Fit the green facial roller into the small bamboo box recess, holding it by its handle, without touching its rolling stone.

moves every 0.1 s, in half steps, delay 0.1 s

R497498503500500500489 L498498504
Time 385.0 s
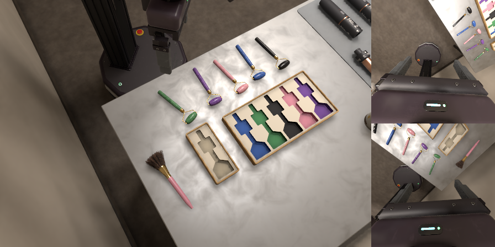C569 R495601328500600500476500403110e427529359 L545578428500600500475500403110e495511499

R493512507499504499500e496500501
R487536512499508499471e484500506
R481560518497514497500e474502507 L497500503
R477580519497522494467e466518499
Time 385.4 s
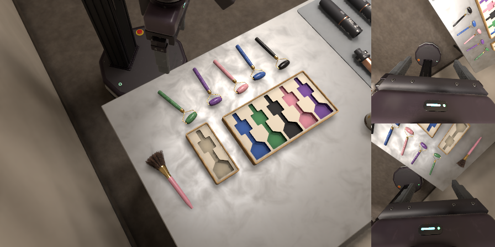C569 R494605329500600500473500404096e425529360 L545577428500600500475500403110e494511499

R477590519496526493500e463538483
R481594518496530493477e466548474
R485594514496530490500e478544476
R488596511495530491500
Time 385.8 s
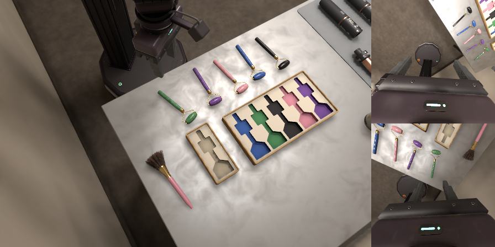C569 R490625332504600497455499411049e417536357 L545577428500600500475500403110e494511499

R494596508496528493500
R497594506496526493500
R499580501496518496500
R500558500497510497500 L497498503
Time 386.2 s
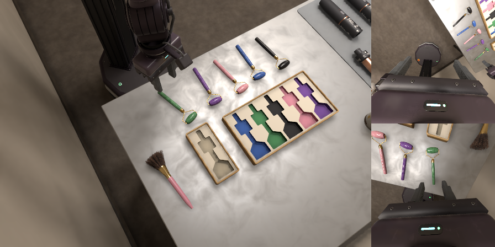C569 R488649334509599492435500424044e416545352 L545578428500600500475500403110e495511499

R500538500
R499522501
R499510501500500500500
hold
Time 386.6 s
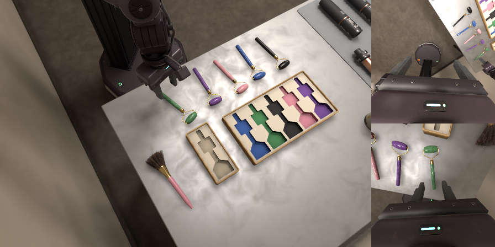C569 R489657333510599491433500426044e418549348 L545577428500600500475500403110e494511499

hold
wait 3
R497496503
hold
R498496504
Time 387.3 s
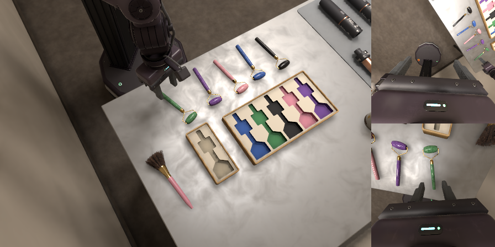C569 R489657333510599491433500426044e418549348 L545577428500600500475500403110e494511499

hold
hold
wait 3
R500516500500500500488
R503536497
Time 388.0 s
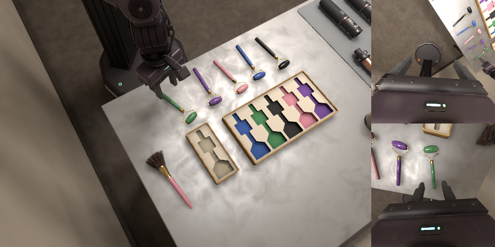C569 R489657333510599491433500426044e418549348 L545577428500600500475500403110e494511499

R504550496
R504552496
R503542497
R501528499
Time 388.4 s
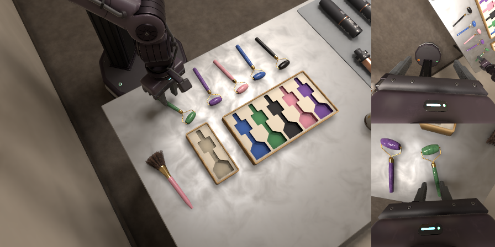C569 R490667332509599492433500426032e422555344 L545578428500600500475500403110e495511499

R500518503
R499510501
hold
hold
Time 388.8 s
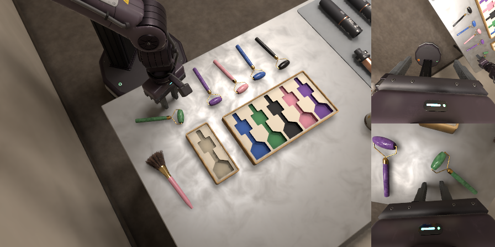C569 R490672332510599491433500426032e423559343 L545577428500600500475500403110e494511500

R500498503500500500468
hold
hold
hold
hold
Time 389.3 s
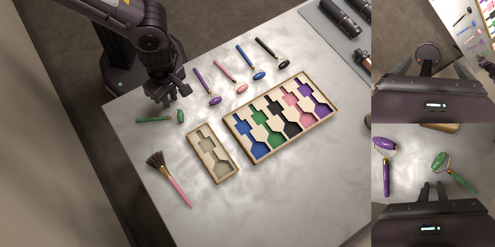C569 R490672332510599491433500426013e423559343 L545577428500600500475500403110e494511499

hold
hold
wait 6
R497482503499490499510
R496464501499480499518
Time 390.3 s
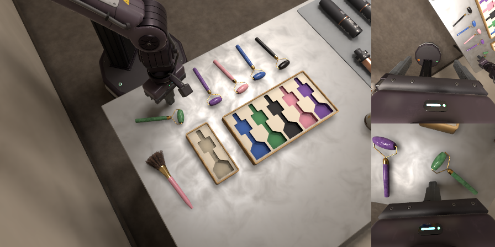C569 R490672332510599491433500426000e423559343 L545577428500600500475500403110e494511499

R493452498500472500500
R490450495500468500525
R489456491500466500500
R485462489500464500508
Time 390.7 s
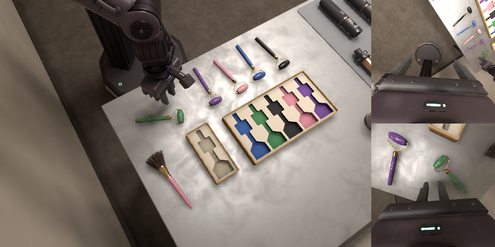C569 R489665331511599493446500416023e420551347 L545577428500600500475500403110e494511499

R481466485500464500500
R477470481500464500508
R474476478500464500500
R471482475500464500500
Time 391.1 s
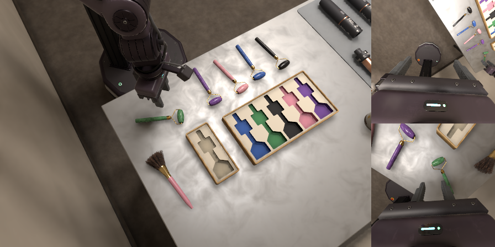C569 R485656327513599497474500403043e418544351 L545578428500600500475500403110e494511499

R466490472500466500500
R464498470499468499500
R467508473499474499500
R475512479500482500500
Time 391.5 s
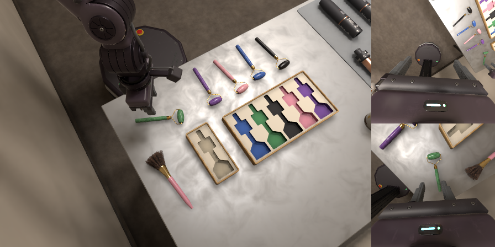C569 R479654320514599500501500400043e417540354 L545578428500600500475500403110e495511499

R486514488
R493512495499498501500
R497506500
hold
